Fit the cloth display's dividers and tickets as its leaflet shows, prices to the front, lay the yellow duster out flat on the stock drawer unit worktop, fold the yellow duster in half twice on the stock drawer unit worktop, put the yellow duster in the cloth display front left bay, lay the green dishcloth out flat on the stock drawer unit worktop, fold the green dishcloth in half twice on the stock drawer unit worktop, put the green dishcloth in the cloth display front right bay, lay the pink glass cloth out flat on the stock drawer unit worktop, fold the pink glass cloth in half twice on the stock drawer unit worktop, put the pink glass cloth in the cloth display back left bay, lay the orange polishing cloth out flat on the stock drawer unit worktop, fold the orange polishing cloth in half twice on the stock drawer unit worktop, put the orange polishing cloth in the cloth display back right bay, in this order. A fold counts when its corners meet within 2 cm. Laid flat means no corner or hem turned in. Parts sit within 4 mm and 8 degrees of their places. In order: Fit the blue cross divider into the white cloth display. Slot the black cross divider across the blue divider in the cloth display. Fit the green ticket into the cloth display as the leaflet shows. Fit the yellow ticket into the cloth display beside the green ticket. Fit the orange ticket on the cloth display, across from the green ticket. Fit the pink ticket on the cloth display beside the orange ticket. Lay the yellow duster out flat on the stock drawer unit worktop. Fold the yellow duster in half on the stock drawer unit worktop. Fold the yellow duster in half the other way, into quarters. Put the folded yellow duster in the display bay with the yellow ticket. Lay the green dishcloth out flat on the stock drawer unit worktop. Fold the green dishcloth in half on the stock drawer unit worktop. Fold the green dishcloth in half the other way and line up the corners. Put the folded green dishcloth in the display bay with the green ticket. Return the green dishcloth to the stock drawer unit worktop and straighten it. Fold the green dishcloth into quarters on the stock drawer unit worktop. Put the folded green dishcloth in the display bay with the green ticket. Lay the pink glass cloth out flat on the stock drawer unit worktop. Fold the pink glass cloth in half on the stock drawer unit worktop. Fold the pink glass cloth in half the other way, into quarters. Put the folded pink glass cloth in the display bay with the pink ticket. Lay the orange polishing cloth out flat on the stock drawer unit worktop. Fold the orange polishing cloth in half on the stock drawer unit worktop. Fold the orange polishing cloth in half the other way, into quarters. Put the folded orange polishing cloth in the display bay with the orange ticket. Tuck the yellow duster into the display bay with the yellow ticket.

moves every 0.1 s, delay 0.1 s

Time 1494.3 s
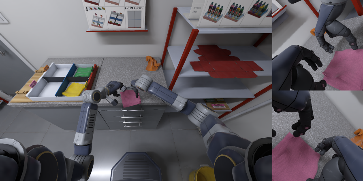C552 R498644359500600500469500595066t515507624i524587626m506587625r490540566l478539559e575607297 L472638353516594529453534418030t515476624i524431625m506431625r490460566l479461559e442633250 E500552

hold
hold
R503498498502498501500t500504500i500499500m500499500
R506497497504495502500t501509500i499497500m500496500r500500498l501500499
R508495496506493502500t500504500i500496500m500495500r500499500l501500500
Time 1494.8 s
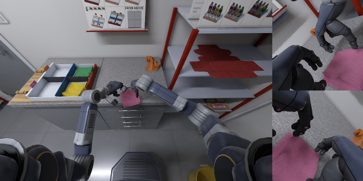C552 R499643358499600501468499595065t515507624i524587626m506587625r490540566l478539559e576607296 L473638353516594529453534418030t515476624i524431625m506431625r490460566l479461559e442633250 E500552

R509494495507491503500t500505500i500496500m500495500r500500501
R510493495507490504500i500496500m500495500r500500501
R511494495507490504500t500504500i500495500m500495500
R511494495507490503500t500503500i500495500m500495500
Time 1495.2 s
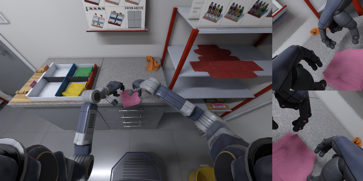C552 R502641357494599511457488589053t515514624i524582626m506581625r490540566l479539559e583610289 L472638353516594529453534418030t515476624i524431625m506431625r490460566l479461559e442633250 E500552

R510494495507490504500t500504500i500495500m500495500
R510495494507490504500i500495500m500495500e519500482
R510497494507490504500t500504500i500495500m500495500e519498483
R510498494506490505500t500504500i500494500m500495500e519496483
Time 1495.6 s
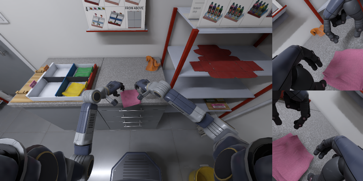C552 R507639356485597521443474578041t515518624i524575626m506574625r490540566l479539559e593612279 L472638353516594529453534418030t515476624i524431625m506431625r490460566l479461559e442633250 E500552

R510498493505490506500t500504500i500494500m500495500e520493485
R510498493506490505500t500504500i500494500m500495500e521489487
R510498493506491505500t500504500i500494500m500495500e521486491
R508499495504493504500t500504500m500496500e518485495
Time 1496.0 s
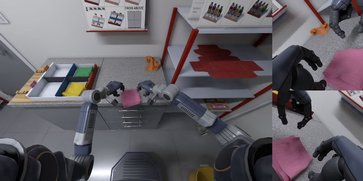C552 R511638353474593527435463566030t515523624i524568626m506568625r490540566l479539559e602608273 L472638353516594529453534418030t515476624i524431625m506431625r490460566l479461559e442634250 E500552

R505499496503495503500t500505500
R502499498t500502500i500498500
R501500499500499500500t500507498i499496499m500497499r500500499l500500499
Rt500502500i500500499m500499500r499500500l500499500
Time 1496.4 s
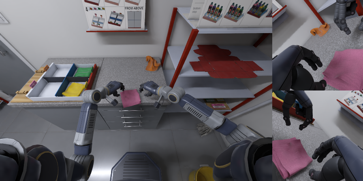C552 R513638353469591528432458560022t516528624i524564626m506565625r490540566l479539559e606604272 L472638353516594529453534418030t515476624i524431625m506431625r490460566l479461559e442633250 E500552

Ri500501500r500500501
Rm500501501r500500501l500500501
hold
R499499499
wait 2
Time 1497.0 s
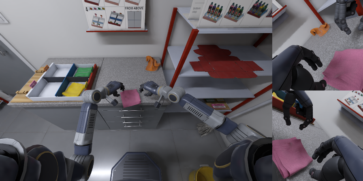C552 R513638353469591528432458560020t515529625i524564625m506564626r490540567l479539560e606604273 L472638353516594529453534418030t515476624i524431625m506431625r490460566l479461559e442633250 E500552

R499499498
hold
hold
L501500499499497500500t500501500i500499500m500499500
L502501500497495501500t500503500i500497500m500497500
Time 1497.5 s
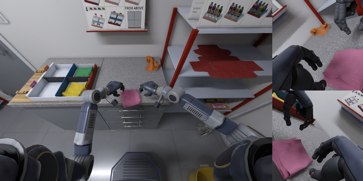C552 R513638352469591528432458560020t515529625i524564625m506564626r490540567l479539560e606604272 L472638353516594529454533418030t515476624i524431625m506431625r490460566l479461559e442633250 E500552

L504502500496492501500
L505503501495490502500t500504500i500496500m500496500
L506503501494489502500t500503500i500497500
L506502501494489502500t500504500i500496500m500496500
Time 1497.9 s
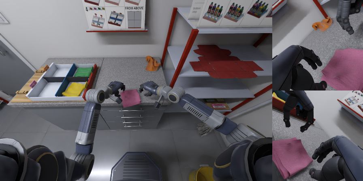C552 R513638352469591528432458560020t515529625i524564625m506564626r490540567l479539560e606604272 L474639354511596525462528412036t515479624i524427625m506427625r490460566l479461559e442633252 E500552

L505503501495489502500i500497500
L505503501495489502500t500504500i500496500m500496500
L505502501495490502500t500504500i500497500m500497500
L505503501495490502500t500504500i500497500m500496500
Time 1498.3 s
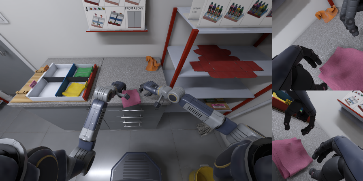C552 R513638352469591528432458560020t515529625i524564625m506564626r490540567l479539560e606604272 L476641354504598517479518404046t515483624i524422625m506422625r490460566l479461559e441632258 E500552

L505505501495489501500i500498500
L504507502495489500500t501503500i500497500m500497500
L503508502495489500500
L503508502495489500500t500503500i500497500m500497500
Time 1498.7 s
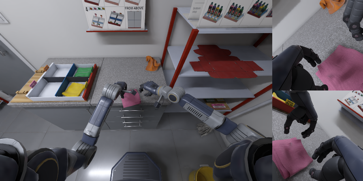C552 R513638352469591528432458560020t515529625i524564625m506564626r490540567l479539560e606604272 L478644355501599510495510401053t515487624i524419625m506419625r490460566l479461559e442631264 E500552

L504508502495489500500m500498500
L503508503496489500500t500502500i500498500m500498500
L503509502496490500500
L502509501497492500500t500501500i500499500
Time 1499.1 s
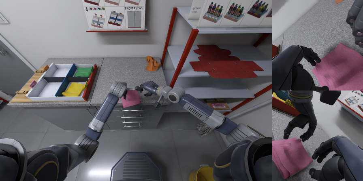C552 R512638352469591528432458560020t515529625i524564625m506564626r490540567l479539560e606604272 L480648357500600503512503401058t515490624i524417625m506416625r490460566l479461559e444629269 E500552

L501512500498496500500
L500514500
L499512499500500500500
L499507498
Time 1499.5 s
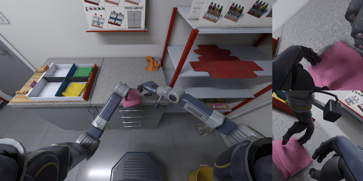C552 R512638352469591528432458560020t515529625i524564625m506564626r490540567l479539560e606604272 L480653357500600500518500402059t515490624i524416625m506416625r490460566l479461559e444629268 E500552

L500503499
L500501499
hold
hold
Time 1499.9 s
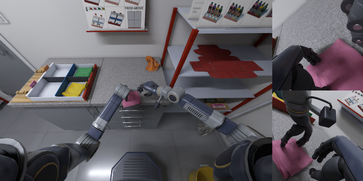C552 R513638352469591528432458560020t515529625i524564625m506564626r490540567l479539560e606604272 L480655357500600500518500402059t515490624i524416625m506416625r490460566l479461559e444629268 E500552

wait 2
L499501499
L499503499
L499503499
L500503499
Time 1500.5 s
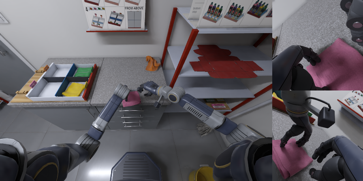C552 R512638352469591528432458560020t515529625i524564625m506564626r490540567l479539560e606604272 L480655357500600500518500402059t515490624i524416625m506416625r490460566l479461559e444630268 E500552

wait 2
Lm500499501
hold
Lt501500501
L500503501500501500500
L500503503500503500500
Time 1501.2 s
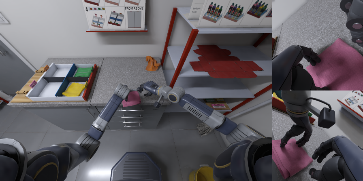C552 R512638352469591528432458560020t515529625i524564625m506564626r490540567l479539560e606604273 L480655358500600500517500402060t514492625i524416625m506416625r490460566l479461559e444629269 E500552

L500503504500503500500
L500502506500504500500t501500500i500501500m500500501
L500502507500505500500t501493500i500504500m500503500r500500499
L499502508500505500500t501485499i499507500m500506499r500500497l500500498
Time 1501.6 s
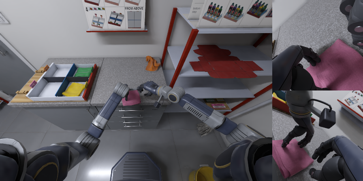C552 R512638353469591528432458560020t515529625i524564625m506564626r490540567l479539560e606604273 L481655360499600500512500401061t515494625i524417625m506418625r490460566l479461559e444629270 E500552

L499502507500505500500t501479498i499509499m500508498l501500497
L500502507501504500500t501485498r500500497
L500502508501504499500t501492499i500506500m500506500r500500497l501499497
L500501508500505499500t500498500r500500497
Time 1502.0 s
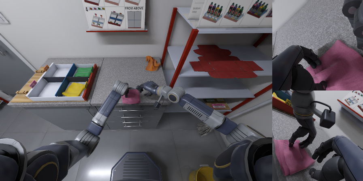C552 R512638352469591528432458560020t515529625i524564625m506564626r490540567l479539560e606604273 L481655364500600500504500400036t515477623i523426624m506426624r490460562l480461556e443628273 E500552

L499502507500505500500t500501501r500500497l500500498
L499502507501505500500i500502500m500502501r500499498l500499498
L499502507500504500500r500498499l499499499
L499502505500503500500r500499501l500499501
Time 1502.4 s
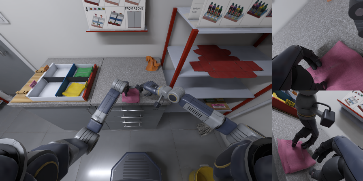C552 R512638352469591528432458560020t515529625i524564625m506564626r490540567l479539560e606604273 L481655367500600500497500400035t515480624i523429625m506430625r490459559l479460553e443626275 E500552

L500503504500503500500r500500503l500500502
L500502503l500501503
L499502502500501499500t500499500r500500503
Ll500501502
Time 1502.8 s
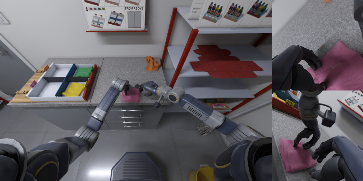C552 R512638352469591528432458560020t515529625i524564625m506564626r490540567l479539560e606604273 L481655369500600500494500400035t515481624i523430625m506431625r490459562l479461556e443626277 E500552

Lr500500502
hold
Ll500500501
L499503499
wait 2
Lr500501501
hold
L499502499
hold
Lt500499500
hold
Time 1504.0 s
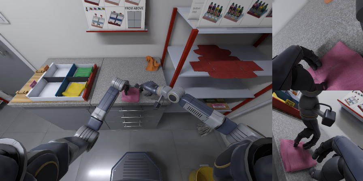C552 R512638352469591528432458560020t515529625i524564625m506564626r490540567l479539560e606604273 L481655369500600500494500400036t515481624i523430625m506431625r490460565l478461558e442626277 E500552

hold
L499497499501500500500
L499492499
R499500500 L498485499501501500500t500502500i501497501m500496501l500500501
R499499500t500502500m500499500 L497480498503503500500t500502500i501496501r500500501
R500499502t500506499i500497500m500497499r500500499l500500499 L494481495505506499500t500506500i500491500m500491500
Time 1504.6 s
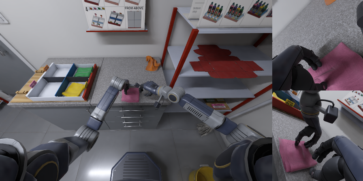C552 R512638352469591528432458560020t515529625i524564625m506564626r490540567l479539560e606604272 L481651368500600501493501400038t515481624i524428625m506428625r490460565l478461559e442626276 E500552

R500499504500500501500t500503500m500497500l500499500 L491484491507509499500t500502500i500496500m500496500
R499499505t500506498i500497499m500497499l500500499 L489485490509510498500
R499499505t500501500i500497500m500497500l500500501 L489486490509511498500t500496500i500504500m500504500
R499500505t500504499i500497499m500498499l500501500 L489487490508511498500t500493499i500503499m500503499
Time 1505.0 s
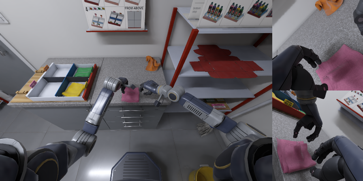C552 R512638355468591528432458560011t516535623i524561625m506561625r490540566l479539559e606603275 L477644366503599513480513403046t515484624i524423626m506423626r490460566l478461559e440629268 E500552

R499500506t499499501i500498500m500498500 L491488491508511498500t500496500i500504500m500503500
R499499506t500501500 L492492491507511498500t500496500i500505500m500505500
R498499505t501507498i499497499m500496499r500501498l500500498 L493496491506512497500t500497500
R497499505t500501500i500501500m500499500r500500501l500499500 L494498492506512497500t500496500i500505500m500505500
